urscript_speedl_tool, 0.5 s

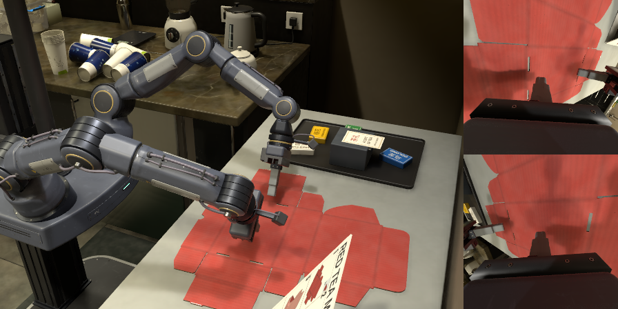R 34 752 912, 20 82 54, -28 57 -77, 0. L 87 751 1057, -20 82 -54, -28 -57 -77, 0. Base. Camera 796, -2 51 86, 100 3 0

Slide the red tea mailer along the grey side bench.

speedl(in_tool([0.003, 0.022, 0.047, 0.00, -0.01, -0.01]), a=5) # right
rq_move(254) # right
speedl(in_tool([0.002, -0.036, 0.037, 0.00, 0.00, 0.00]), a=5) # left
rq_move(255) # left
set_base([0.000, 0.000, 0.000])
